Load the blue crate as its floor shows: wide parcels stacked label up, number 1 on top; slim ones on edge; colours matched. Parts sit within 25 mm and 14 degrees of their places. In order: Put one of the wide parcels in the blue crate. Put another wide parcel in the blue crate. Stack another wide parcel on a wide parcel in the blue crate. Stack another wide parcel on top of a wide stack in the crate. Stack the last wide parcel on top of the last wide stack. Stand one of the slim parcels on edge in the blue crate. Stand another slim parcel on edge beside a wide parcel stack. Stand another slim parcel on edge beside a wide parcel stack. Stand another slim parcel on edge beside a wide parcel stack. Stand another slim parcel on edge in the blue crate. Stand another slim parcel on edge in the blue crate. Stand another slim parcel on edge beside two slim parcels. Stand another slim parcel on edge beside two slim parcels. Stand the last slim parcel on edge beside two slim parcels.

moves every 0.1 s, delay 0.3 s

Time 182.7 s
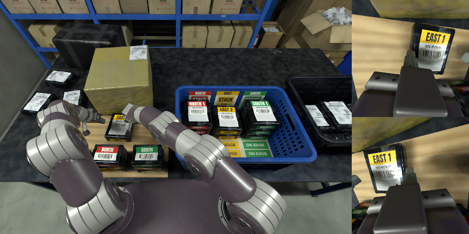C555 R441700382485591538599516501000e493612317 L396702382520591536598483488000e414601318 E500555

R495519494 L497518500
R496524495 L498522500
R497521498 L501521500
R498517499 L504516499
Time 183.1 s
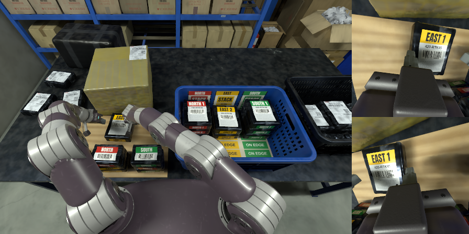C555 R440704381485591538599516501000e492617317 L395705382520591535598483488000e413605319 E500555

R497511499 L506510499
R494505499 L507505498
R494501499 L507501498
R497499498 L506499498
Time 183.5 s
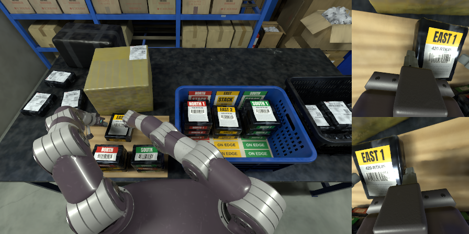C555 R438712380485591538599516501000e492628315 L396713382520591535598483488000e413612319 E500555

hold
hold
hold
R500486496 L507487496
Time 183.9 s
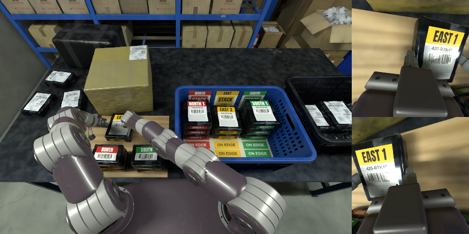C555 R436712381486592538599515501000e492635314 L397713382519591536598484489000e414611319 E500555

R502474493 L509474493
R506459491 L515463491
R516452490 L525457489
R526448492 L535454492
R535453495 L544457495
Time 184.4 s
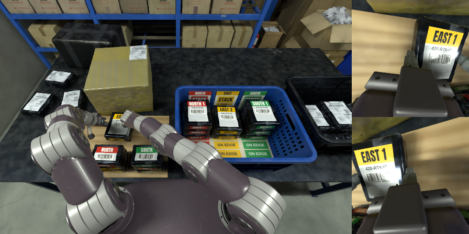C555 R438707379486592538599515501000e491617315 L398707380518591536598485489000e416602317 E500555

R539458498 L549461498
R541460500 L551463499500500498500
R541460500 L550464499
R541459500500499502500 L551463498
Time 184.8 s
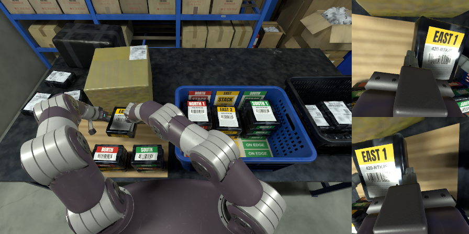C555 R450688377486591538599515501000e499591315 L411689379517592536598486489000e426583314 E500555

R541460500 L551463498
R541461500 L551463498
R541461500500499501500 L551463499
R542462500 L551464499
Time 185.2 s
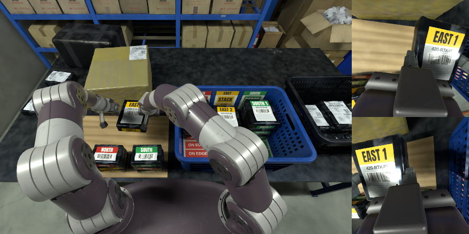C555 R469673377486591538599515501000e511573313 L429673379517592537599486490000e437569309 E500555

R543465500 L553467499
R546470499499499502500 L556472499500500497500
R549477500 L559479499
R552486500 L561486500
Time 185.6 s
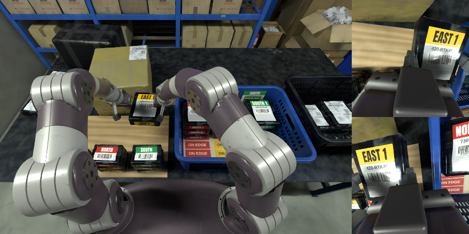C555 R488658378486591538599515502000e523559309 L448659379517592537599486490000e447559305 E500555

R553493500500499501500 L563493500500501498500
R553497499 L563497499
R553499499500499501500 L563499499
R553500499 L563499500
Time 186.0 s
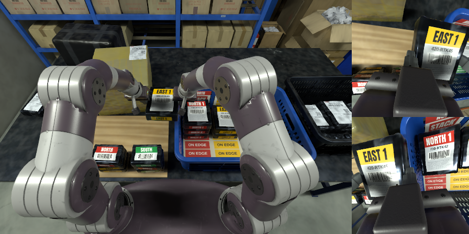C555 R510650379485591538599515502000e536553306 L471652379517592536599486491000e457555304 E500555

R553503499500499501500 L563501500
R553506499 L563504500501500498500
R552510499 L562508500
R551513499500499501500 L561511500
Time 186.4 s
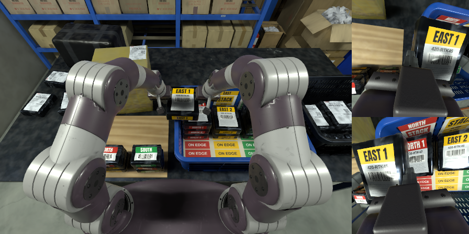C555 R534650379485591538599515503000e547553305 L494652379516592536599486491000e468556307 E500555

R550516498 L561513499
R549517498 L560514500501501497500
R548519498 L560515500
R548520498500499502500 L559517501501500497500
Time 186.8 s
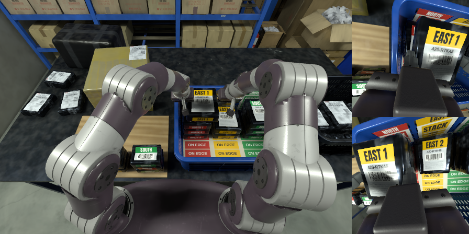C555 R558655380485591538599515504000e558558307 L518658379515592536599487492000e482564310 E500555

R545525500 L556521503
R539531504 L551527506
R530532505 L542528508
R518528505 L530524508
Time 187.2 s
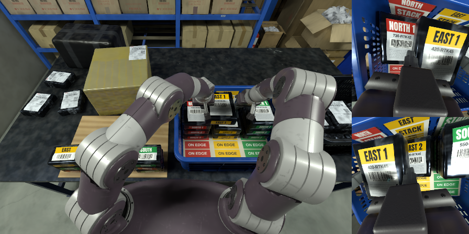C555 R581664381484591538599515505000e570567311 L540666380514592536599487494000e495578314 E500555

R507519502499499501500 L519514506
R498508499 L510503502
hold
hold
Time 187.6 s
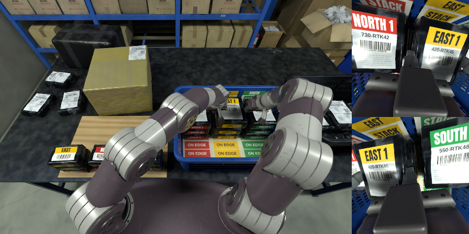C555 R593676384484591538599515505000e577578316 L553679382514593535599487494000e502594317 E500555

L506495500502501497500
hold
L506496500
hold
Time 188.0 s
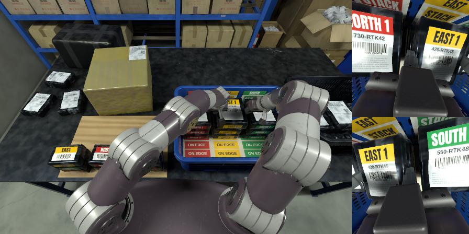C555 R595677384484591538599515505000e578579317 L554680383515592536599486494000e503594317 E500555

hold
hold
R493507501499498502500 L505501503502499497500
R493513506499497502500 L505508507
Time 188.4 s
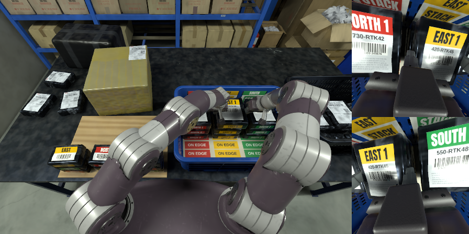C555 R595677384485591538599515505000e578579316 L554680383515592536599486493000e502594317 E500555

R493516506 L505511508501499498500
R493514504 L505509506
R495509500 L503504503
R497504497 L500499500
